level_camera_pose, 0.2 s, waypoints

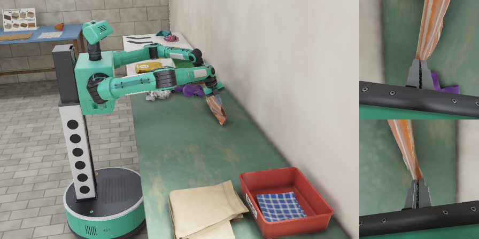R 211 823 1850, 37 93 4, 92 -37 14, 2. L 158 822 2193, 36 93 6, -92 37 -13, 2. Base. Camera 968, -1 45 89, 100 3 0
R553706712537593504592463514002 L539706798536593506408537487002 B500500500

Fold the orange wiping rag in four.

R548708711543590506589457513000 L534708796543590507411543487000
